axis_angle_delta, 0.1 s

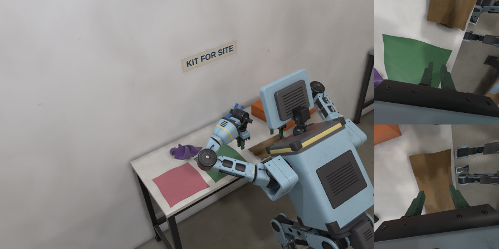R 382 -46 77, -1 -1 -100, -100 -6 1, 58. L 394 215 117, 1 1 -100, -100 1 -1, 19. Base. Camera -668 1016 1213, 75 -34 -56, -49 -86 -13

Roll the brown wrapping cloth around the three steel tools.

right position: 1.8 2.6 -0.6; rotation: 0.93 -0.36 0.00 0.5; gripper: 6.1
left position: 2.2 3.2 0.6; rotation: 0.76 0.36 0.54 0.9
